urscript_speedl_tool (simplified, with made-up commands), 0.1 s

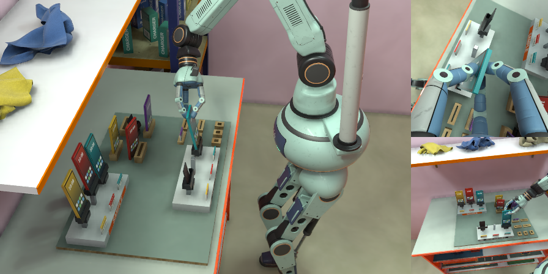R -52 1024 1363, 3 67 -74, -97 20 14, 9, tips 0 -11 147, 11 7 147, -11 8 147. Base. Camera 1231, 0 63 77, 100 0 0

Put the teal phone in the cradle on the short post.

speedl(in_tool([-0.021, 0.006, 0.019, -0.06, 0.01, -0.07]), a=5)
rq_move(255)
set_thumb([0.000, 0.000, 0.000])
set_index([0.000, 0.000, 0.000])
set_middle([0.000, 0.000, 0.000])
set_base([0.000, 0.000, 0.00])
